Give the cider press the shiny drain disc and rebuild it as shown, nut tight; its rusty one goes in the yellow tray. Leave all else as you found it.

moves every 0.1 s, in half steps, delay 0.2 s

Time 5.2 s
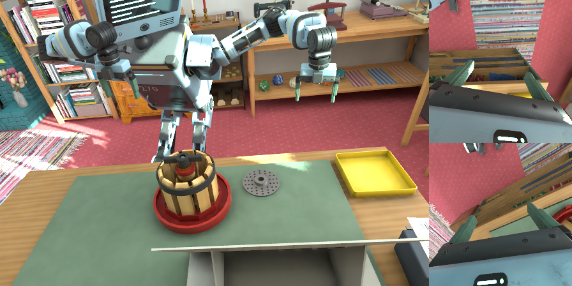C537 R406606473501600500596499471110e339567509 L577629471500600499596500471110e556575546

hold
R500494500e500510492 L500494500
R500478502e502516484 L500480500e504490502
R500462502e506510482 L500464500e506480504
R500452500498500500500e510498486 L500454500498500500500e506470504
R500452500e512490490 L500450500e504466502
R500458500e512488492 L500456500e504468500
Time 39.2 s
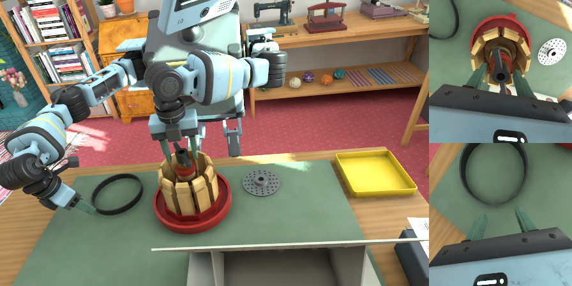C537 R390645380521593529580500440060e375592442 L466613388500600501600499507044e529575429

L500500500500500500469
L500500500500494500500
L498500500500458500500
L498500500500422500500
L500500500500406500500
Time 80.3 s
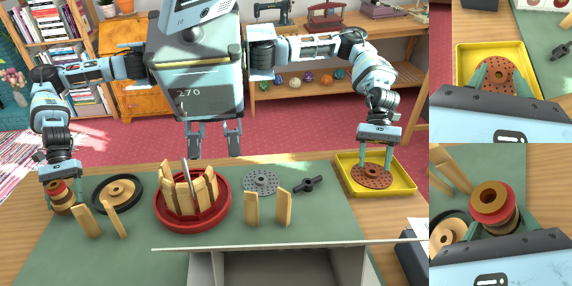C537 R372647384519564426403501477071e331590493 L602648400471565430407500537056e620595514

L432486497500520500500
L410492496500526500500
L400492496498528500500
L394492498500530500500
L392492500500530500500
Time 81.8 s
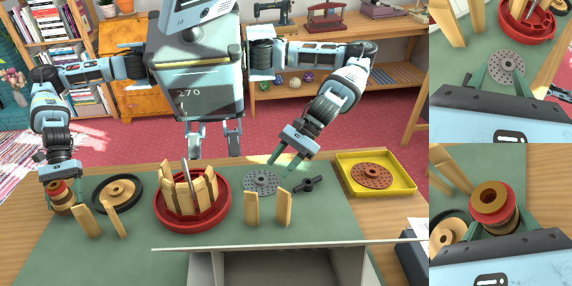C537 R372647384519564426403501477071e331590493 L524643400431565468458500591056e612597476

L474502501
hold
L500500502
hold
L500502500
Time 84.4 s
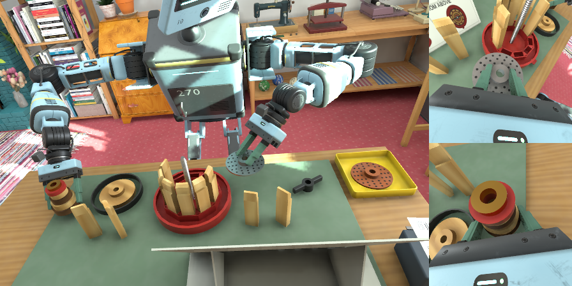C537 R372647384518564426403501477071e331590493 L502626400436565458445500584037e603588461

L450434497500478500500
L454446489500478500500
L454454481500478502500
L445462471500472502500e429458452
L435468461500466500500e407456444
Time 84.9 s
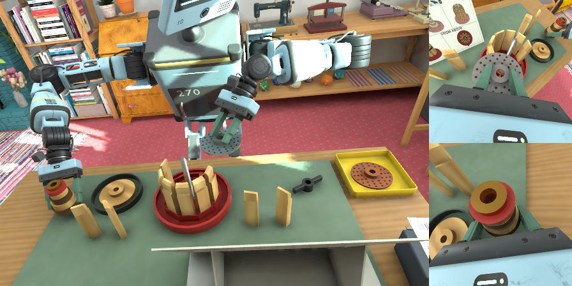C537 R372647384518564426403501477071e331590493 L488607398448565444428501569037e589576448

L429482456500464500500e395464444
L429496458500466500500e393474452
L443500465500472500500e409482466
L461502477498478502500
L482500488498488502500
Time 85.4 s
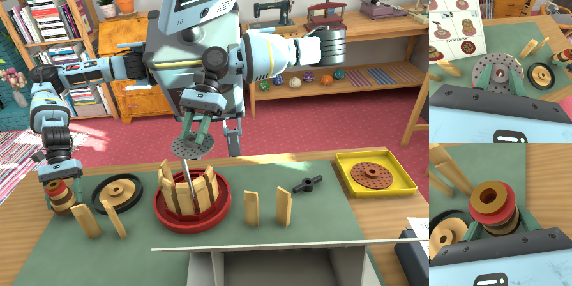C537 R372647384519565426403501477071e331590493 L469602388467565431410500544037e562567436

hold
hold
hold
L500512500
L500526500
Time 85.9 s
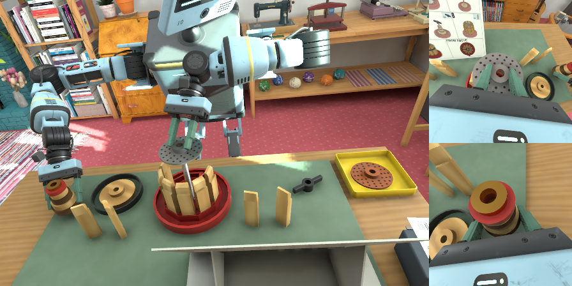C537 R372647384519564426403501476071e331590493 L466602386472564429407500537037e558567434

L500530500
L500526500
L500524502500500500500
L500528504
L500542502e498518494
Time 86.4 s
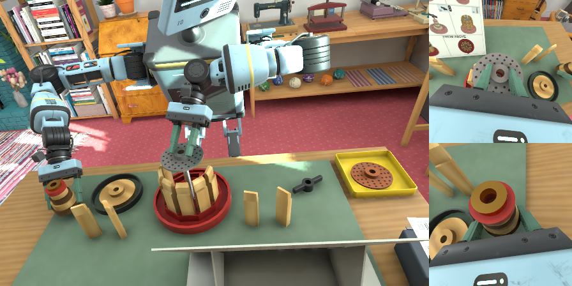C537 R372647384519564426403501477071e331590493 L466609385472564429407500537037e558571433

L500554500e500520494
L500568500
L500580502
L500582502
L500580502e496544492
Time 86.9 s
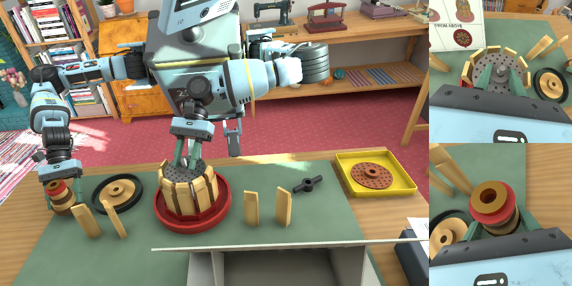C537 R372647384519565426403501477071e331590493 L465624385472564429407500537037e558580431

L500572502e494538494
L500560502e496534496
L500544502
L500528502
L500518502
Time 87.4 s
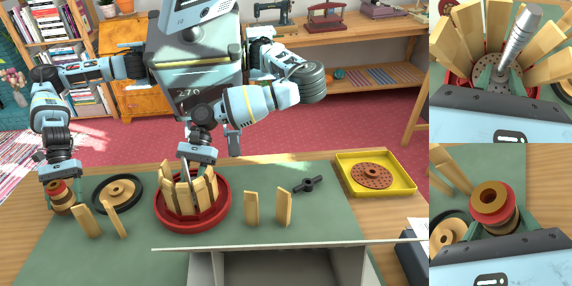C537 R372646384519564426403501477071e331589493 L465644385472564429407500537037e556590429

L500514500500500500519
L500508500
hold
hold
L502498504
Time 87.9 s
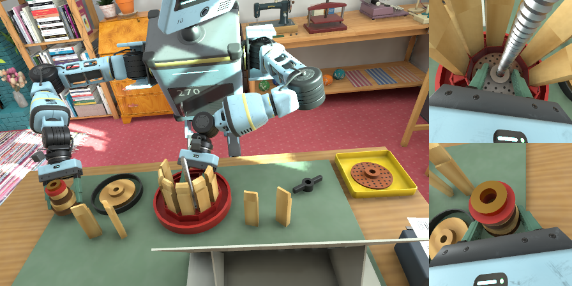C537 R372647384519564426403501477071e331589493 L465648385472564429407500537056e556593429

L506486516
L513472530
L513456534e516468506
L511442528e510460506
L504424518e508450508
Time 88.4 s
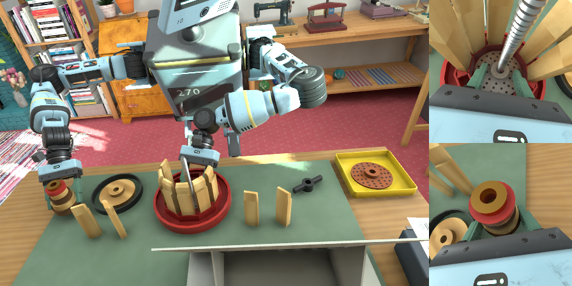C537 R372647384519564426403501476071e331590493 L467644390472564429407500537056e559589430

Re498498502 L498408510e504442510
L484408516500504500500e494444508
Re500502500 L471426531500508500504e488452506
L453450545500512500500
L437478557502516498500
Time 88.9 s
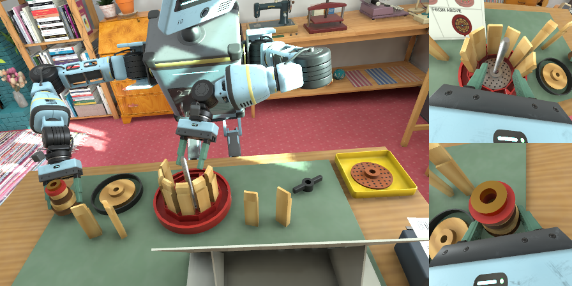C537 R372646384518564426403501477071e331589493 L466622395470564429408500539056e559575432

L423486552500520500500
L417500536500520500500e438496489
L410512510500522500500e434506489
L406524490500524500500e436524487
L408538482500522502500e440536487
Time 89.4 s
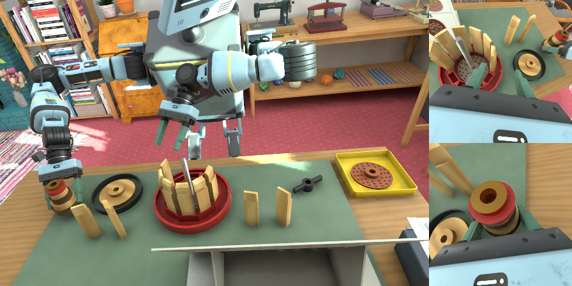C537 R372647384518564426403501477071e331590493 L447617407459565435416500553060e543573430

L410550480500522502500e436536491
L410560480500522500500
L412560480498522500500
L414560482498522502500
L418558482500522502500e436540507
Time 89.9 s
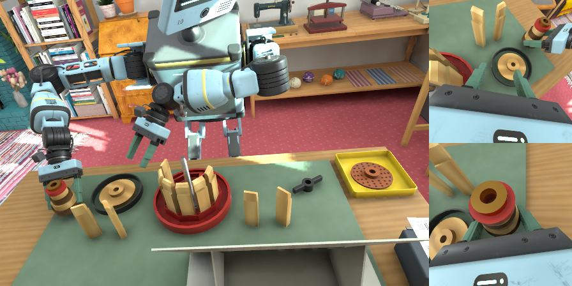C537 R372647384519564426403501477071e331590493 L421630403447565446429500570060e525584428

L434546485500516500500e446530509
L454532489500512500500e458526507
L478520494e480514504
L494502496498502502500e498500502
Le502502500
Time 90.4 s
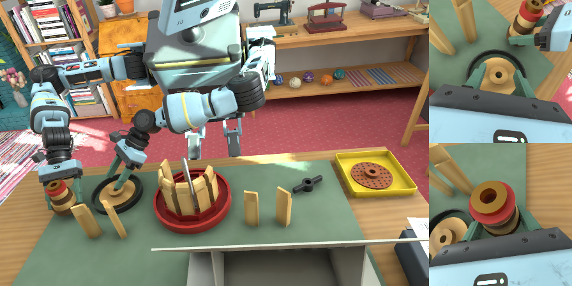C537 R372647385519565426403501477071e331590493 L403642400439565455440500580060e512592430

L502502500
L500502500
L500516500
L502530502
L502536502
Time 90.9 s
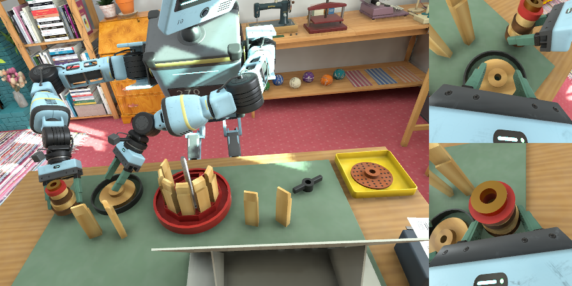C537 R372647384519564426403501477071e331590493 L402643400438564454441500580060e512593430

L502534502
L500520502
L500506502
hold
L500500500500500500474
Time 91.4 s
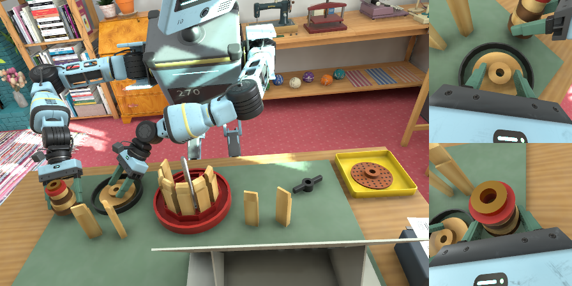C537 R372647384519564426403501477071e331590493 L403650400438564454440500580060e512598430

hold
hold
hold
L500496502
L504478500
L510456498500498500500
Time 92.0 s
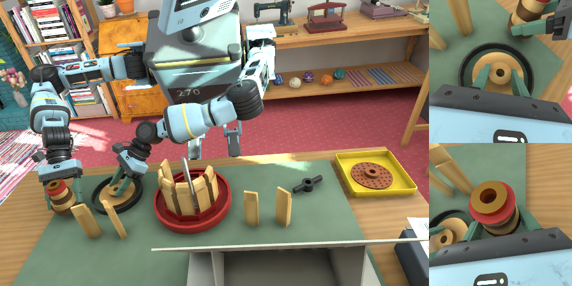C537 R372647384519564426403501477071e331590493 L403650400438564454440500580044e512598430

L524434495500494500500e522450496
L538420493500490500500
L550416489500486500500
L558422487500484500500
L562420487500484500500e550446499
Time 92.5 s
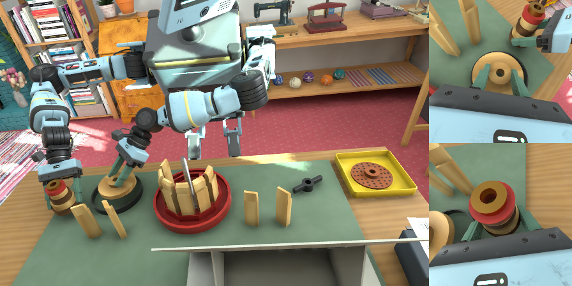C537 R372647384519564426403501477071e331589493 L409635399441564451436500577044e519586429

L564422487500484500500e550442505
L568424487500484500500
L570428484500482500500
L574434482500480500500
L582444482500480500500
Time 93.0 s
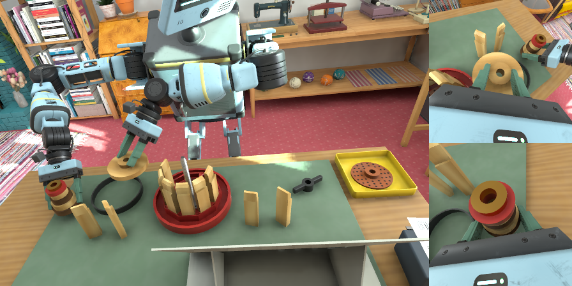C537 R372647385519564426403501477071e331590493 L427614394449564443425500566044e533572430

L590454482500478500500e558468515
L594464482500476500500e560472517
L596478482500476500500e560486515
L594488482500476498500e558492515
L576498484500480498500e544494513
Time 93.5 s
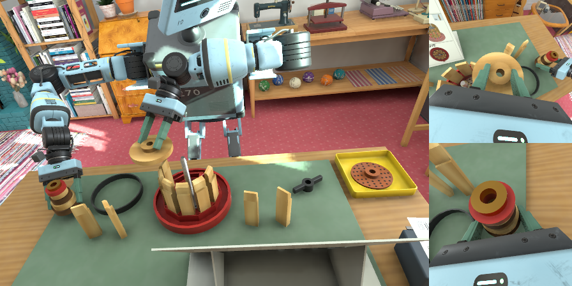C537 R372647384519564426403501476071e331590493 L451601389462564433413500549044e550565433

L552500491500486500500
L526500495500492500500
hold
hold
hold
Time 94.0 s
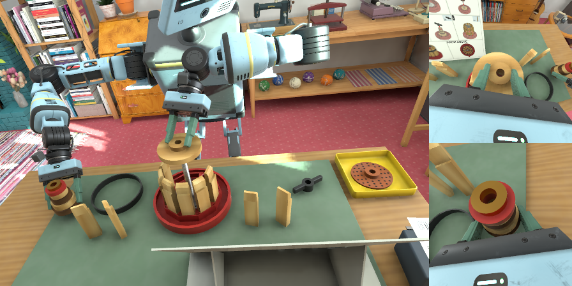C537 R372647384519564426403501477071e331590493 L466600386472564429407500536044e558565435

L500512500
L500524500
L502528500
L502526502
L500524502
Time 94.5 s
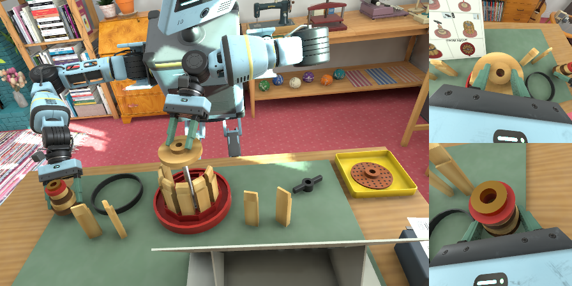C537 R372647384519564426403501477071e331590493 L465604386472564429407500537044e558567434

L500526500
L500534500
L500544500e500518494
L500560502e496524492
L500574502e498534490
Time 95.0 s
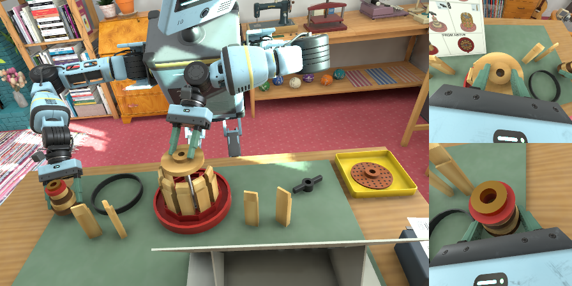C537 R372647384519564426403501477071e331590493 L466612386472564429407500536044e558571433

L500580502
R502496500 L500576500
R510488502 L500566502
R520480502500502500500 L500554502
R532472501500506500500 L500538502e494520496
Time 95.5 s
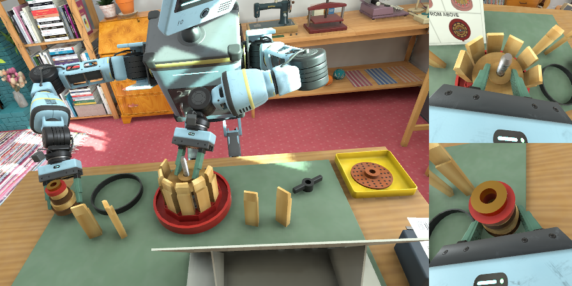C537 R372646384519565426403501477071e331590493 L466632386472564429407500536044e557583430

R546468501500510500500 L500526500e496510498
R560464501498512500500 L500518500
R572462502500512500500 L500516502500500500516
R582456502500514500500
R588450502500516500500e537472435 L500502500
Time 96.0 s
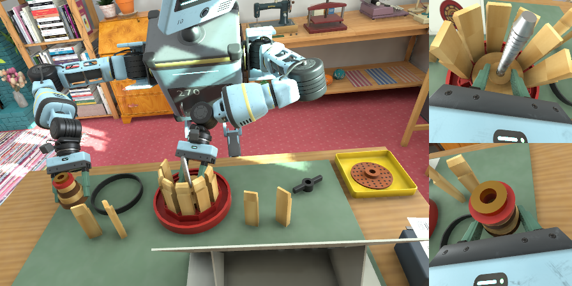C537 R385639385513564425401501484071e333587486 L466641386472564429407500536044e556587429

R590452502500518500500e548462427
R592450500500516500500e558458425 L504500502
R592452502500516500500e564460427 L508488518
R590450502500516500500e572456430 L515474532500502498500
R590450502500516502500 L523470540502504496500
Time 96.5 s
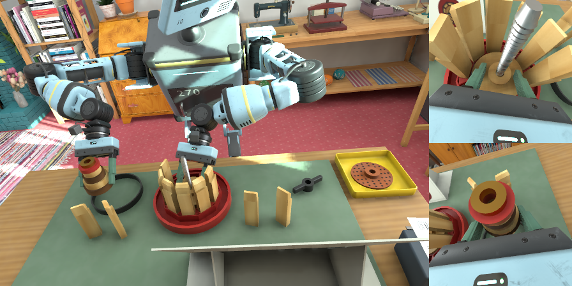C537 R409626384501565424400501500071e347577466 L466641386472564429407500536060e557587430

R592450502500518502500 L535478543506508494486
R592452502500518500500 L551492547508516490500e559474525
R592452502500516500500 L565504549512522484500
R594454504498516500500e603464460 L573510544516526482500
R594460504498516500500e607466468 L577512538516528480500
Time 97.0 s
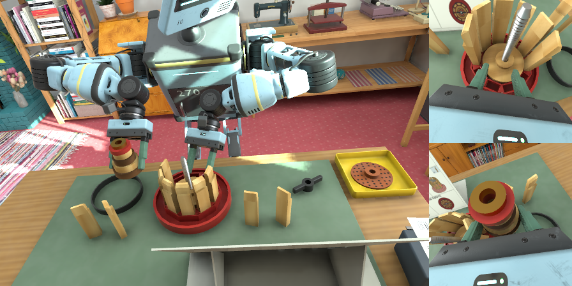C537 R434613384488565425401500516071e371566449 L476636398470569434411505545046e570580435

R588468504500516500500e603472476 L579512526516528480500
R580476502500514500500 L576508514516528482500
R568486503500512500500 L576510502516528482500
R556492503500510500500 L576510492516528480500e543488541
R542496501498508500500 L576508486516530480500e533488535
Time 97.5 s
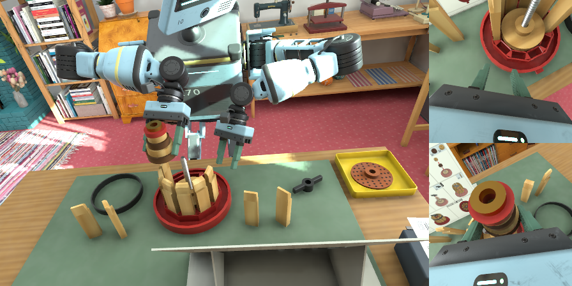C537 R458604385477565428405500531071e398560442 L497639405469583453428512568046e589577448

R528498501 L576508484516530480500
R514500502500502500500 L578510484516528480500
L578510484514528480500
L578510482514530478500
L578508482516530478500
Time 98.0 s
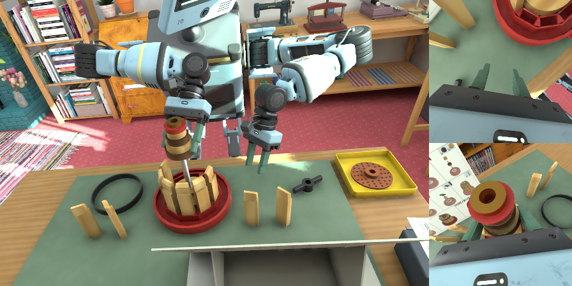C537 R467604385473565429407500536071e407560441 L519642400476593474451512586046e597577456

L580508482516528480500e500496502
L580508482516528480500
L578506482514528480500
R500496500 L576508484514528482500
L562506487512522484500
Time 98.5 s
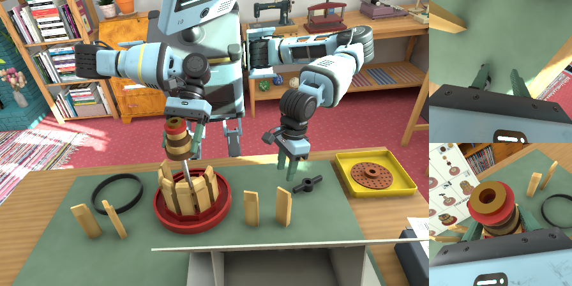C537 R466604385473565429407500536071e406561441 L540644395490599492478506597046e597577456

L544504489508516488500
L522502496504508492500
hold
hold
R500510500
